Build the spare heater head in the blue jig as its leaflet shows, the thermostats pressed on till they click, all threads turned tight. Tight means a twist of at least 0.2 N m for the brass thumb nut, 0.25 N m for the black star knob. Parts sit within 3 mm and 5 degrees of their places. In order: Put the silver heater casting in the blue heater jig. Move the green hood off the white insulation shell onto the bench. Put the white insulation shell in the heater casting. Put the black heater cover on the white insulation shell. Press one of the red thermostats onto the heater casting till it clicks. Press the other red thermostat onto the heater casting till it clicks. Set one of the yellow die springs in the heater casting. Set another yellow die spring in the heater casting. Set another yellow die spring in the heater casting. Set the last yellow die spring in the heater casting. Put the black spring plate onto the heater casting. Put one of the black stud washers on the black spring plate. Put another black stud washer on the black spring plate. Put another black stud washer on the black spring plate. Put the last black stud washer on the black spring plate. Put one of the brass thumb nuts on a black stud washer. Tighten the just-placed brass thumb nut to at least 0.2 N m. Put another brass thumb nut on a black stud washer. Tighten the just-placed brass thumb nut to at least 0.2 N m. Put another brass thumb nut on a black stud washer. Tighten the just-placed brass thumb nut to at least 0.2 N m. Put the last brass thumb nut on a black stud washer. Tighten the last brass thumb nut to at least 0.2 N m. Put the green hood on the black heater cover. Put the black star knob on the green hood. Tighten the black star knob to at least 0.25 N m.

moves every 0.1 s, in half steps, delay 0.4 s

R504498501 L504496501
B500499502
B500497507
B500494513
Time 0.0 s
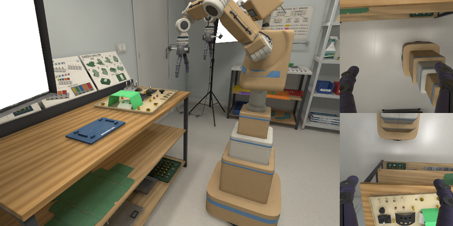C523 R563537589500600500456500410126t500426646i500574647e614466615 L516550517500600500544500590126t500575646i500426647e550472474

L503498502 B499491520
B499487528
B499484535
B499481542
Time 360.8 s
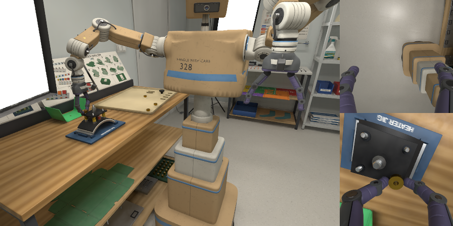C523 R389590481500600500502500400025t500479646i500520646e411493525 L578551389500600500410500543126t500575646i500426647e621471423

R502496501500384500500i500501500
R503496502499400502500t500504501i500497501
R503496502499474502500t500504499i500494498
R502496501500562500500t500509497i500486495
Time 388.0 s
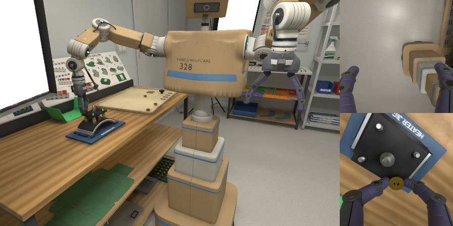C523 R389591481500600500482500402020t500481645i500518646e410496526 L578551389500600500410500543126t500575646i500426647e621471423

hold
hold
hold
hold
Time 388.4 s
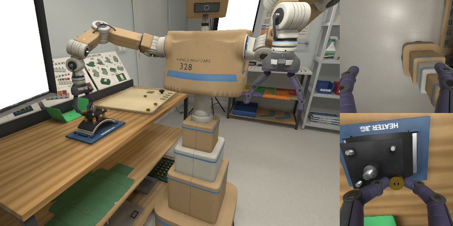C523 R389591481500600500443500418020t500482645i500518646e410498527 L578551389500600500410500543126t500575646i500426647e621471423

R503496500
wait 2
R504494501499454502500t500506498i500491497
R504494501499408502500t500501500i500499500
R504496501500386500500t500498500i500502500e506488489
R502496501502384501500t500498500i500502500
R502496501502382501500
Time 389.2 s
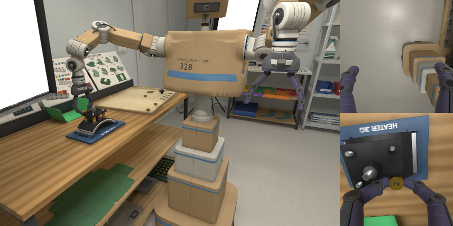C523 R389591481500600500445500416020t500481645i500518646e410497527 L578550389500600500410500543126t500575646i500426647e621471423

R502496501500386500500
R503494502500384500500
R503496502500384500500
R502496501499384502500i500501500
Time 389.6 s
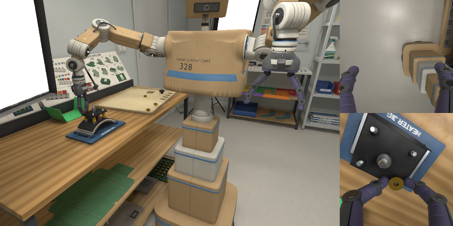C523 R389591481500600500523500403025t500479646i500520646e411494525 L578551389500600500410500543126t500575646i500426647e621471423

R502496501500398500500t500503500i500497500
R502496501500474500500t500504499i500494498
R503496502500560500500t500509497i500486495
R503496502499606502500t500512495i500482493
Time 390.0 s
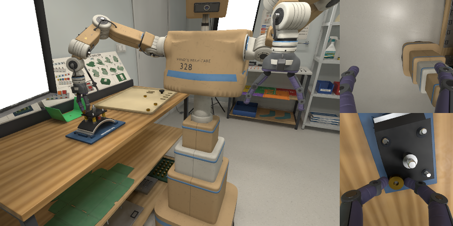C523 R389591481500600500587500451025t500479646i500521646e413490523 L578551389500600500410500543126t500575646i500426647e621471423

R502496501500618500500
R502496501500618500500t500512496i500483494
R503496502500618500500
R503496502500616500500e491524506
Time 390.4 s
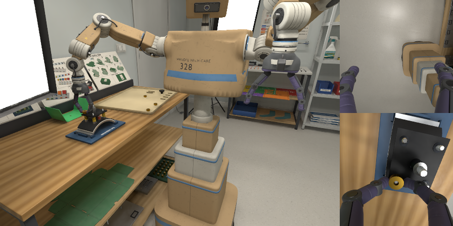C523 R389591481500600500582500443020t500481645i500518645e412491524 L578551389500600500410500543126t500575646i500426647e621471423

R503496502500616500500
R502496501500616500500
R503496502500602500500t500509497i500487496
R504496501500522500500t500503499i500496499
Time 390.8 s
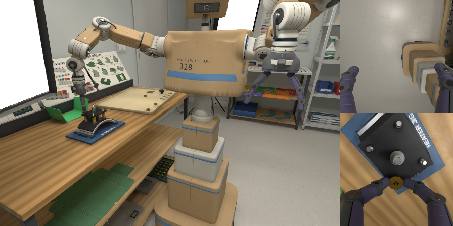C523 R389591481500600500522500403020t500481645i500518646e411495526 L578551389500600500410500543126t500575646i500426647e621471423

R504496501500440500500t500499500i500501500
R502496501500394500500t500497500i500502500
R502498501500384500500
R503496502500386500500
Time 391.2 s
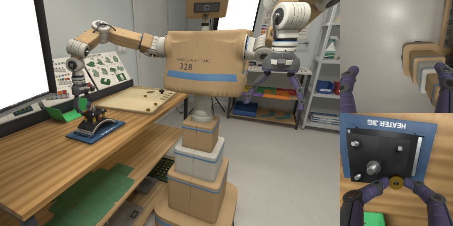C523 R389591481500600500456500410020t500481646i500518646e410497527 L578551389500600500410500543126t500575646i500426647e621471423

R503496502499386502500i500501500
R502496501499382502500
R503498502500382500500
R502496501500382500500i500501500e506490485
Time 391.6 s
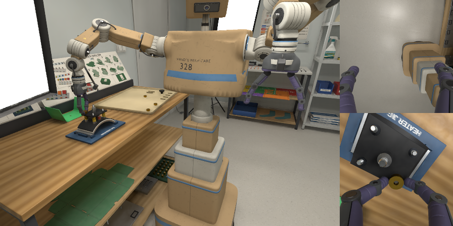C523 R389591481500600500522500403025t500478646i500520646e411494525 L578551389500600500410500543126t500575646i500426647e621471423

R502496501500400500500t500504500i500497500
R502496501500478500500t500503500i500495499
R503496502500560500500t500503500i500497500
R503496502500606500500t500503499i500495499
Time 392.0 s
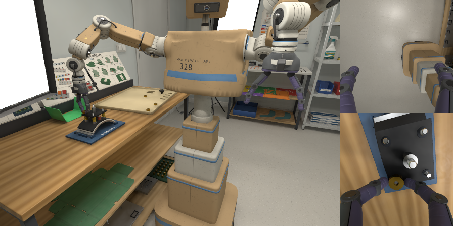C523 R389591481500600500592500461026t500478646i500521646e413491524 L578551389500600500410500543126t500575646i500426647e621471423

R503498502500618500500t500508497i500489496
R503498502500618500500t500512495i500482493
R502496501500616500500
R503496502500618500500t500513495i500482493
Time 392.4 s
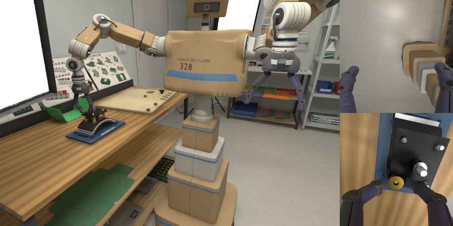C523 R389591481500600500588500452023t500480646i500519646e412492525 L578551389500600500410500543126t500575646i500426647e621471423

R503496502500616500500
R503496502500618500500t500512496
R502496501500610500500
R503496500500570500500
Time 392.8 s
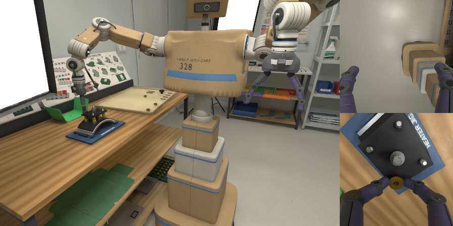C523 R389591481500600500513500401020t500481645i500518646e410495526 L578551389500600500410500543126t500575646i500426647e621471423

R504496501500528500500
hold
hold
R503496502500454500500t500509497i500486495
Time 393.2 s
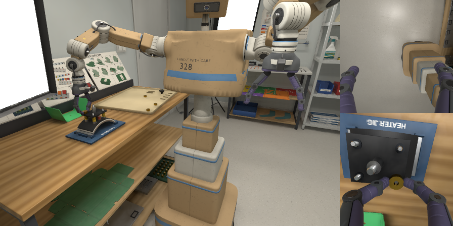C523 R389591481500600500445500416020t500481645i500518646e410498527 L578550389500600500410500543126t500575646i500426647e621471423

R503496502500406500500t500503499i500495499
R503496502500384500500t500499500i500501500
R502496501500382500500t500497500i500502500
R502496501500384500500t500498500
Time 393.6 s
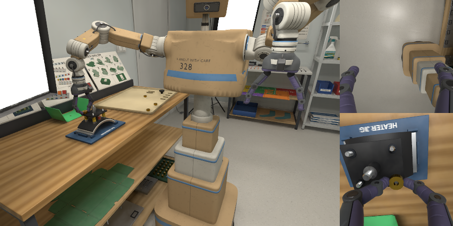C523 R389591481500600500452500412020t500481645i500518646e410497527 L578551389500600500410500543126t500575646i500426647e621471423

R502496501500384500500
R503496502500384500500
R503498502499384502500i500501500
R503498502499384502500i500501500
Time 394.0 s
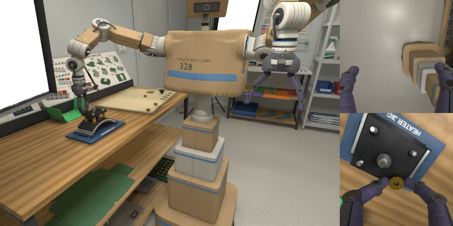C523 R389591481500600500533500406025t500478646i500520646e411494525 L578551389500600500410500543126t500575646i500426647e621471423

R502496501500400500500t500503500i500497500
R502496501500476500500i500495499
R502496501500562500500t500507498i500489497
R502496501500608500500t500511496i500483494
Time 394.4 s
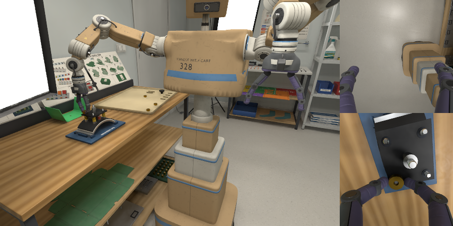C523 R389591481500600500587500451025t500478646i500521646e413490523 L578551389500600500410500543126t500575646i500426647e621471423

R502496501500616500500t500512495i500483493
R502496504502618501500t500513495i500482493
R503496502500618500500t500512496
R503496502500616500500
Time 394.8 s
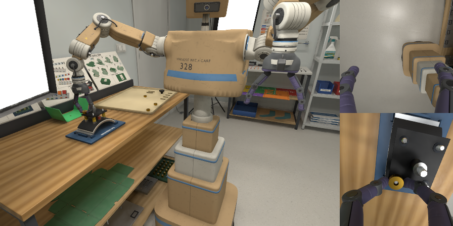C523 R389591481500600500582500443020t500481645i500518646e413491524 L578551389500600500410500543126t500575646i500426647e621471423

R503496502500614500500
R503496502500616500500
R503496502500610500500
R503496502500572500500
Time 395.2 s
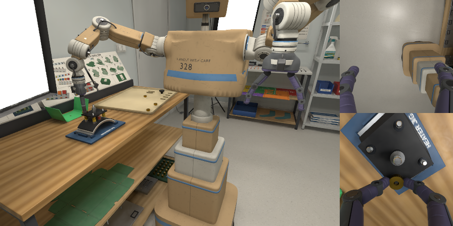C523 R389591481500600500512500401020t500481645i500518646e411494526 L578551389500600500410500543126t500575646i500426647e621471423

hold
hold
R503496502500500500500
R503496502500492500500t500509497i500486495
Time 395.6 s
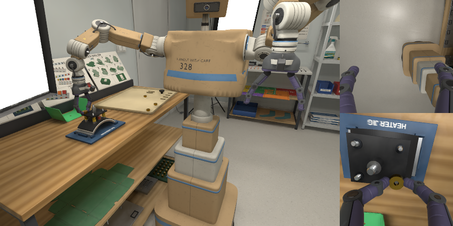C523 R389591481500600500445500416019t500482645i500518646e410497527 L578551389500600500410500543126t500575646i500426647e621471423

R502496501500454500500t500503499i500495499
R502496501500412500500t500499500i500501500
R503496502500390500500t500497500i500503500e506490489
R503498502500384500500
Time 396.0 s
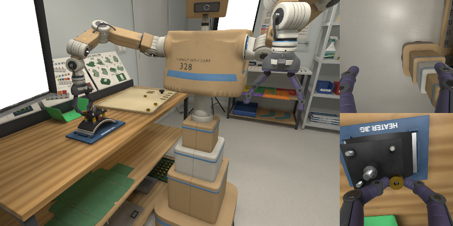C523 R389591481500600500445500416020t500482645i500518646e410497527 L578551389500600500410500543126t500575646i500426647e621471423

R502498501500386500500
R502496501499386502500
R502496501499382502500
R502496501500382500500
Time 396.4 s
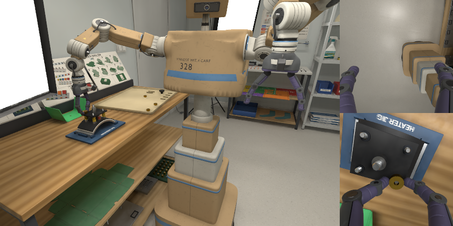C523 R389591482500600500513500401026t500479646i500521646e411495526 L578551389500600500410500543126t500575646i500426647e621471423

R502496501500384500500
R502496501500400500500t500504500i500496500
R503496502500474500500t500503499i500495499
R503496502500562500500t500503500i500497500
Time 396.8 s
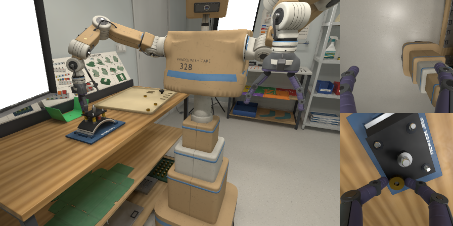C523 R389591481500600500576500434026t500478646i500521646e413491524 L578550389500600500410500543126t500575646i500426647e621471423

R502498501499608502500t500503499i500495498
R502498501499616502500t500508498i500488496
R502496501500616500500t500512496i500482493
R503496502500614500500
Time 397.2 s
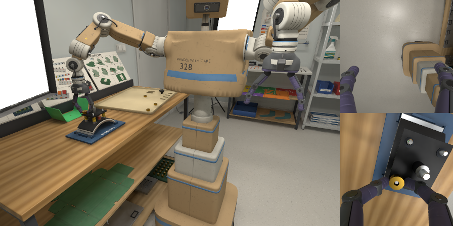C523 R389591481500600500592500460023t500480646i500519646e413490523 L578551389500600500410500543126t500575646i500426647e621471423

R503496502500618500500t500512495i500482493
R503496502500616500500
R502496501500614500500
R502496501500608500500
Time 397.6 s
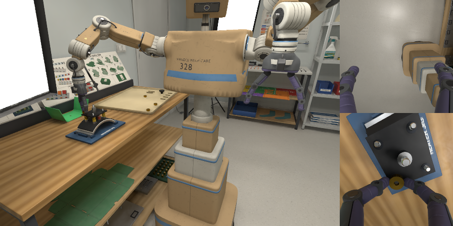C523 R389591481500600500533500405020t500482646i500518646e411493525 L578551389500600500410500543126t500575646i500426647e621471423

R503496502500570500500
hold
hold
hold
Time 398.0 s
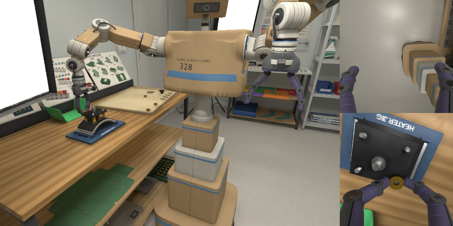C523 R389591481500600500462500408020t500482645i500518646e410496526 L578550389500600500410500543126t500575646i500426647e621471423

R502496501500460500500t500506498i500491497
R502496501500418500500t500499500i500499500e502496494
R502496501500396500500t500498500i500502500
R503496502500396500500t500498500i500502500
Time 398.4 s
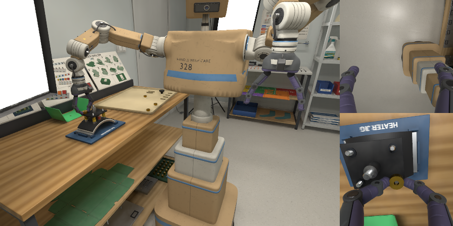C523 R389591481500600501444500417020t500482645i500518646e410497526 L578551389500600500410500543126t500575646i500426647e621471423

R504496501500394500500
R503496502500394500500
R502496501500396500500
R502496501500394500500
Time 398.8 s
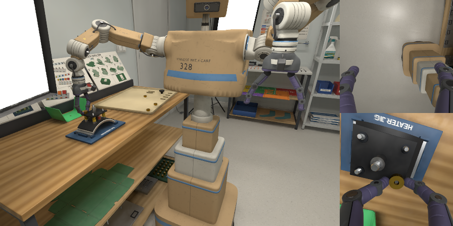C523 R389591481500600500505500400024t500480645i500521646e411495526 L578551389500600500410500543126t500575646i500426647e621471423

R502498501500396500500
R503496502500404500500
R503496502500438500500
R503496502500474500500
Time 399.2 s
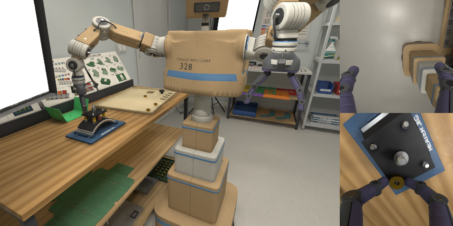C523 R389591481500600500572500431025t500479646i500521646e412492524 L578551389500600500410500543126t500575646i500426647e621471423

hold
hold
Rt500504501i500496501
hold
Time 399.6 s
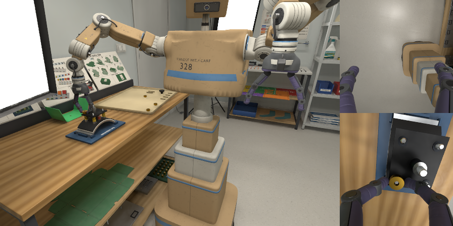C523 R389591481500600500596500471025t500479646i500521646e413489523 L578551389500600500410500543126t500575646i500426647e621471423

Rt500504500i500496500
Rt500507497i500490496
R502498501t500520490i500471485
Rt500531482i500456472
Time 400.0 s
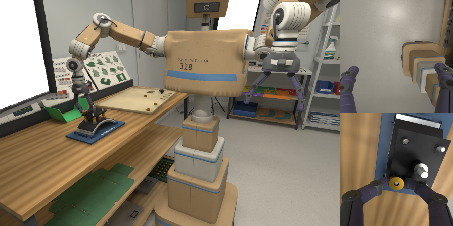C523 R389591481500600500596500471023t500481647i500520647e413489523 L578551389500600500410500543126t500575646i500426647e621471423

Rt500533480i500454468
Rt500533481i500453468
hold
hold
R503494500499510502500
